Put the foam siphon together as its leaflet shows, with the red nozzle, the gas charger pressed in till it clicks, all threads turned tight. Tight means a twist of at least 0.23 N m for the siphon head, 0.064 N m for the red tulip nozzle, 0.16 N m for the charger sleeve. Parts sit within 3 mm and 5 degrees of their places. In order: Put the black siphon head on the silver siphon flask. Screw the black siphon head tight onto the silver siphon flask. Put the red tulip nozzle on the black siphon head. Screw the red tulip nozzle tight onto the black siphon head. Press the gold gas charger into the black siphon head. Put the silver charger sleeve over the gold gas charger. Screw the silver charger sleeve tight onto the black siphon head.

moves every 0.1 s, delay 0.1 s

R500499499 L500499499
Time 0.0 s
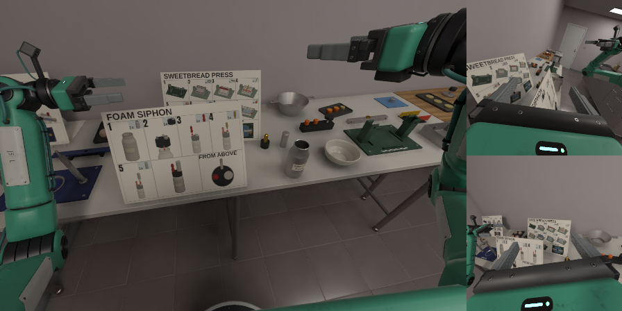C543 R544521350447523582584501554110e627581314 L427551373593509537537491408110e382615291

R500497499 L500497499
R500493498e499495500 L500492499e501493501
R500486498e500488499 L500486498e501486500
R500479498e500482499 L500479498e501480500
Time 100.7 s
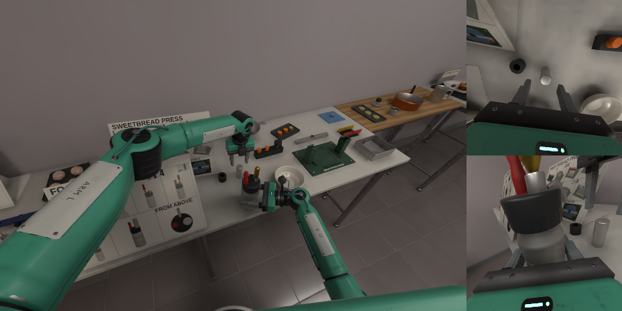C543 R508657361403515521521500598069e579652259 L506649396500600500597500525055e444569331

hold
L499499499500482500500
L499499499500463499500
L499499498500455499500
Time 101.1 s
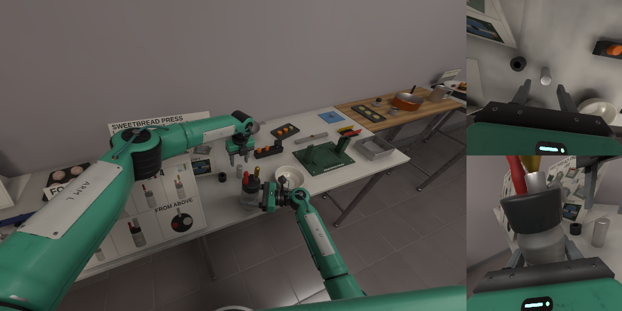C543 R508657361403515521521500598069e579652259 L506648397500600500591500541055e444569331

L499499498500454500500
L499498499500455500500
L499498499500455500500
L499499499500454500500
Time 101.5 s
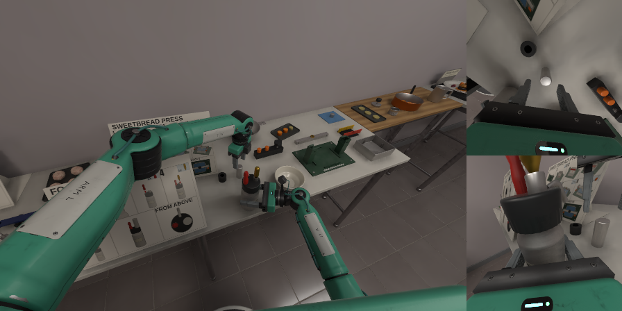C543 R508657361403515521521500598069e579652259 L506648397500600500546500589055e444569331

L499501499500456500500
L500506500500466500500
L500512502500477500500
L501517501501482500500
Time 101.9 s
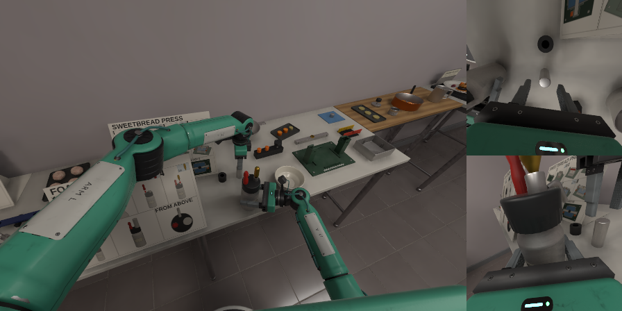C543 R508657361403515521521500598069e579652259 L507650397500600500492500600055e445570330

L500518500501482500500
L499517499500483499500
L498516499500485499500
L499510498500490500500
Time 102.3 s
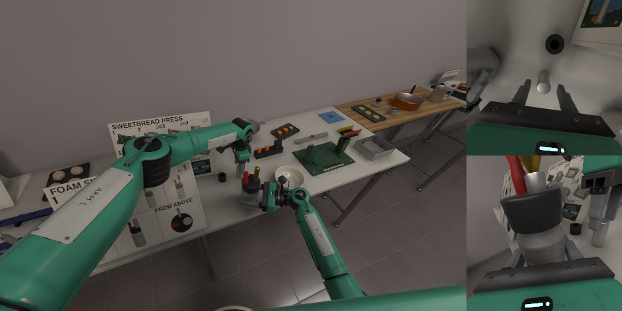C543 R508657361403515521521500598069e579652259 L507658398500600500466500594055e449575329

hold
hold
L499499499
hold
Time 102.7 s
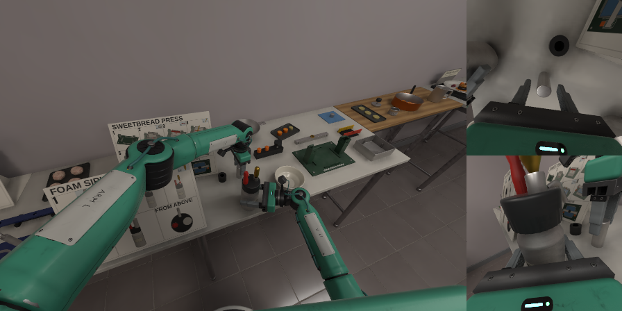C543 R508657361403515521521500598069e579652259 L507660398500600500461500592055e450576329

hold
hold
L500499498500500500481
L500499497500500500462
hold
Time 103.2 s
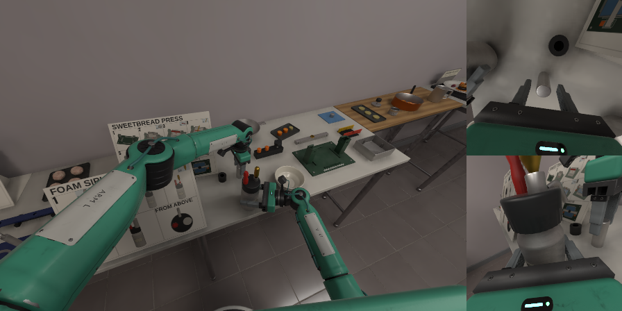C543 R508657361403515521521500598069e579652259 L507660398500600500461500592045e450576329

hold
L499499499
L499497499
L500485498501501500500
L500470496501503500500
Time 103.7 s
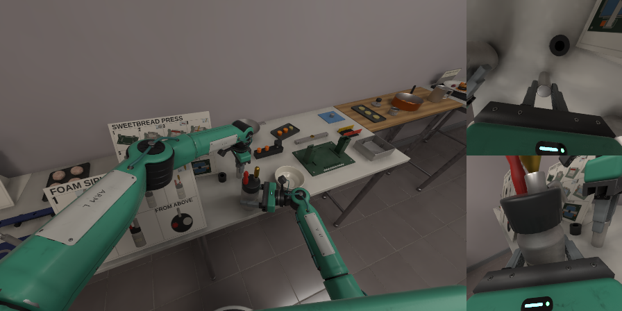C543 R508657361403515521521500598069e579652259 L507659397500600500461500592028e450576329

L500456493500506500500
L502449489499508499500e484467506
L504446484499509499500
L505445480500509500500
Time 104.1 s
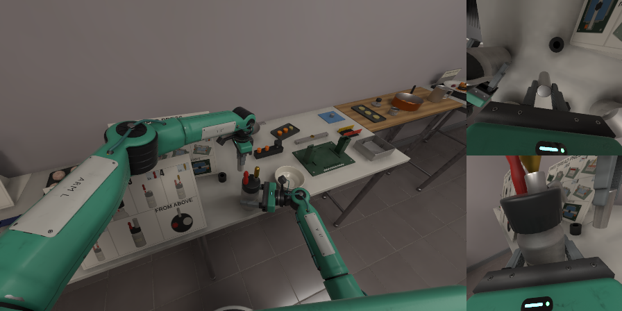C543 R508657361403515521521500598069e579652259 L508641394500600500470500595028e443565331

L506447478500509500500
L508448475499509500500
L509450472499510500500
L509451471499510500500
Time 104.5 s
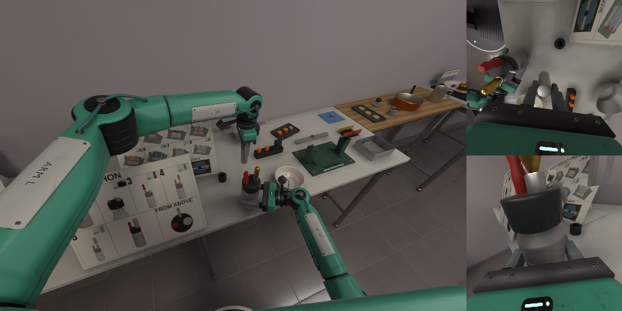C543 R508657361403515521521500598069e579652259 L511619385500600500483500599028e436551332

L510453469499509500500
L511456466500509500500
L512461462500509500500
L512469460499509500500
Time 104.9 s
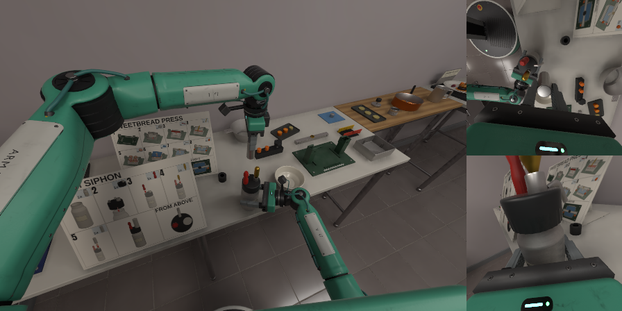C543 R508657361403515521521500598069e579652259 L516600372500600501497499600028e432539331

L510488468499507500500
L507507480499505500500
L503511491500503500500
hold
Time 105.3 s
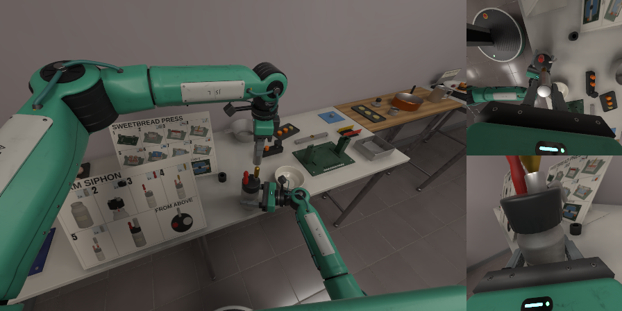C543 R508657361403515521521500598069e579652259 L520597361500600500506500600028e431535330

L499499498500500500500
hold
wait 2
L499502499
L499504499
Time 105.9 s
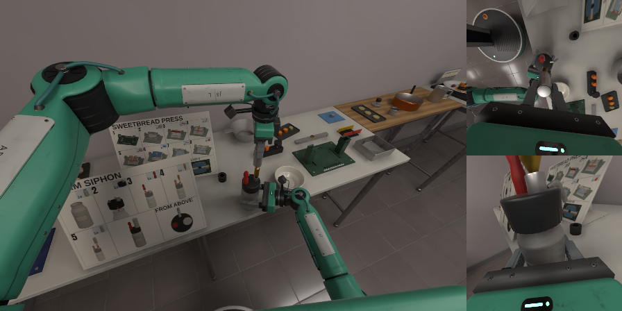C543 R508657361403515521521500598069e579652259 L520598360500600500506500600028e432535330

L499505499
L499505499
L499508499
L499511499
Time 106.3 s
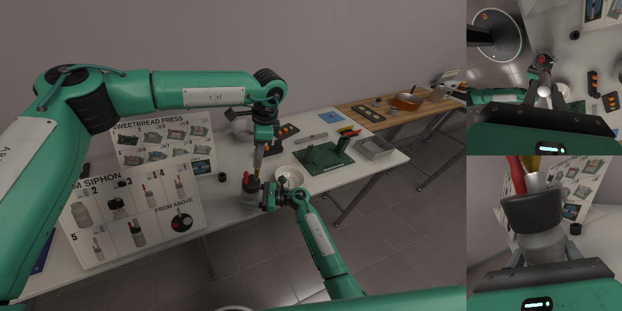C543 R508657361403515521521500598069e579652259 L520600361500600500506500600028e432536330

L499513499
L499514499
L499518499
L499522499
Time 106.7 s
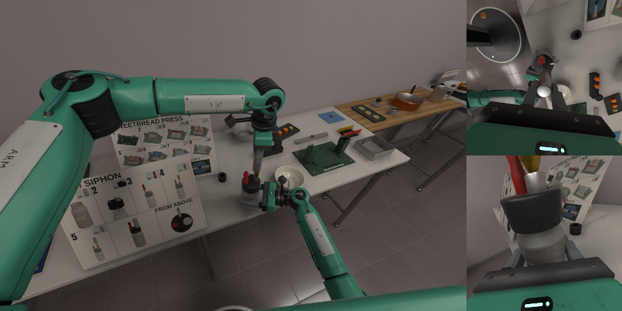C543 R508657361403515521521500598069e579652259 L520606361500600500506500600028e432539331

L499520498
L499516498
L499513498
L498510499
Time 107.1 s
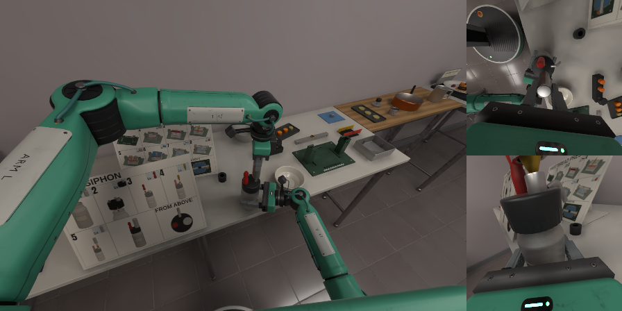C543 R508657361403515521521500598069e579652259 L520614361500600501506499600028e432544331

L498505499
L498502498
hold
hold
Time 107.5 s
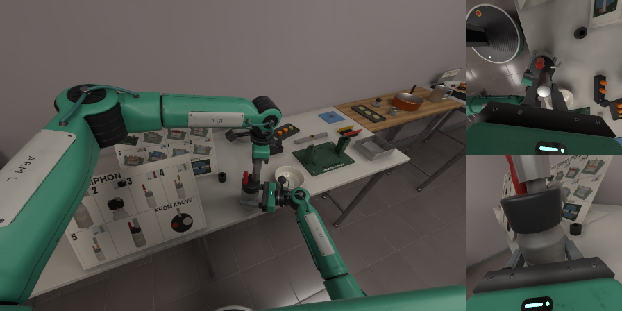C543 R508657361403516521521499598069e579652259 L520617361500600501506499600028e432545332

L498502498
L498502498499504500500
L498503498499523501500
L498503498500543501500
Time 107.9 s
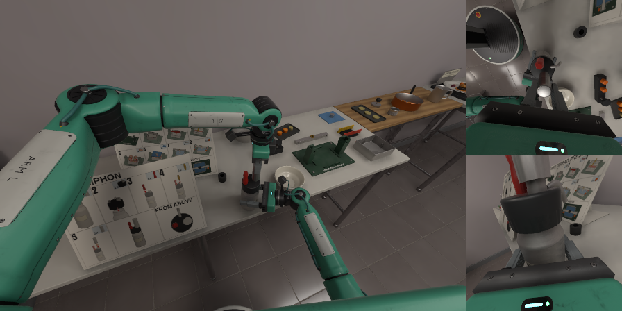C543 R508657361403515521521500598069e579652259 L520617361500600501512499599028e432545332

L498503498500553501500
L498503499499556501500
L498503499499557501500
L498503498500556501500
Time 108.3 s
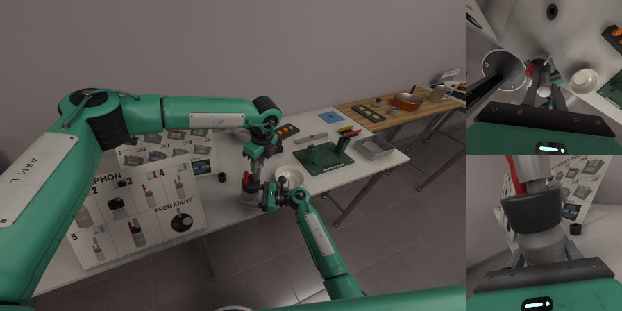C543 R508657361403515521521500598069e579652259 L520617361500600500578500563028e432547332

L498502498500556501500
L498502499500556501500
L498503499500556501500
L498502498500557501500
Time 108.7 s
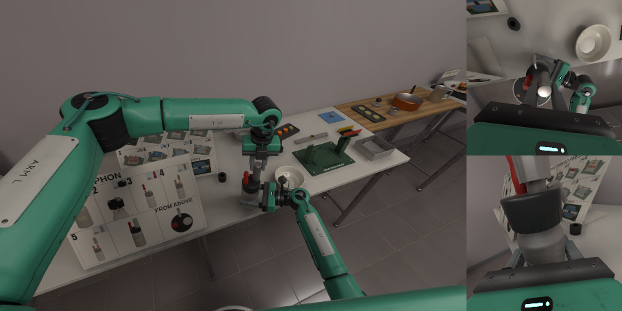C543 R508657361403515521521500598069e579652259 L520617361501600500599499487028e432549332

L499502498500557501500
L499503498500556501500
L499503498500556501500
L499503498500556501500
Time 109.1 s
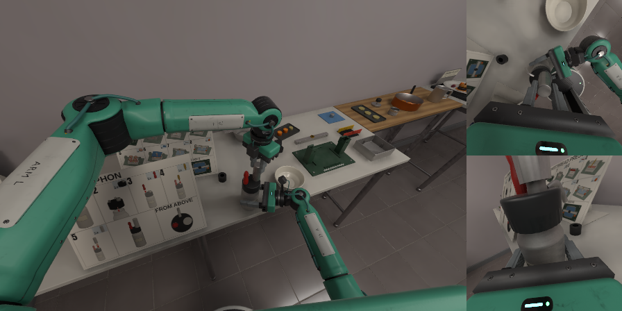C543 R508657361403515521521500598069e579652259 L520617361500600500559500419028e432550332

L499503498500557501500
L499503498500556501500
L499503498500556501500
L499503498500557500500
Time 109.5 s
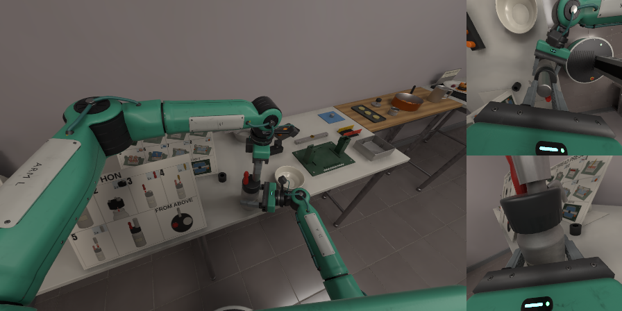C543 R508657361403515521521499598069e579652259 L520617361500600500482500402028e432552332

L499503498500557500500
L499503498500557500500
L499503498500556500500
L499503497500556500500
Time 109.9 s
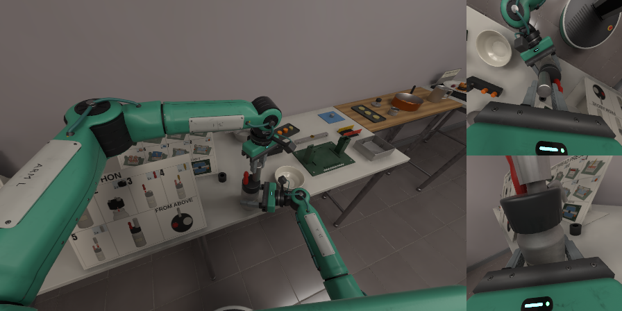C543 R508657361403515521521499598069e579652259 L520617361500600500416500446028e432553332

L499503497500557500500
L499503497500557500500
L498503498500557500500
L498503498500556500500
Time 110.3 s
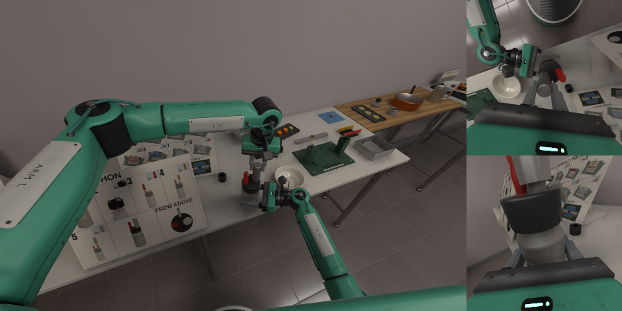C543 R508657361403515521521499598069e579652259 L520617361500600500403500524028e432553332

L498503498500556500500
L499502498500553501500
L499500498500534501500
L498497498
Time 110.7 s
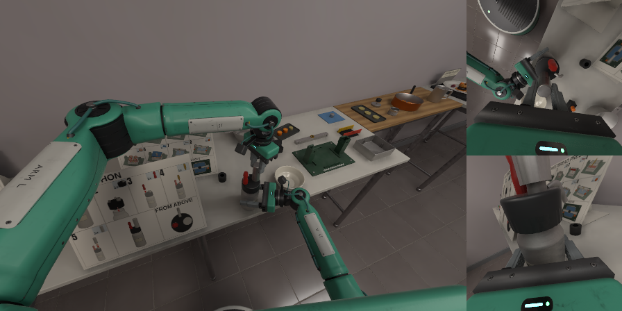C543 R508657361403516521521499598069e579652259 L520617361500600501446500584028e431554332

L498496498
hold
hold
L499496498500501500512
hold
